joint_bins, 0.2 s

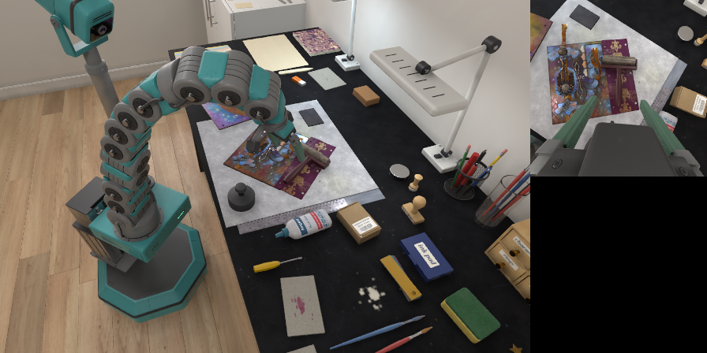R joints -5 7 -1 9 24 37 -56, 548 183 896, 14 38 -91, 95 -31 2, 80. Torso joints 209. Camera 772 -427 1513, -29 60 -75, 90 44 1

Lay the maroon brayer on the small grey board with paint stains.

124 129 127 129 131 126 121 255 128
